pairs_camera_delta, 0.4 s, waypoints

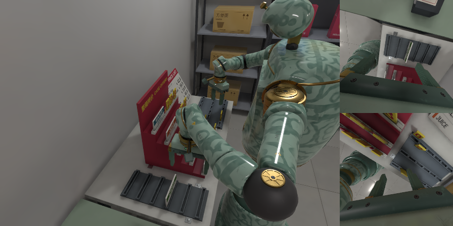R 267 -73 1187, 3 82 57, -48 -49 73, 56. L 66 186 734, 3 82 58, -94 -17 29, 110. Base. Camera 824, -3 -81 -58

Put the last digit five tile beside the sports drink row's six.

R: position x=+14 y=-88 z=+41 rotation rx=+1.7 ry=+32.2 rz=+22.8 grip=+54 | L: position x=+0 y=+0 z=+0 rotation rx=+0.1 ry=+0.1 rz=-0.3 grip=+1
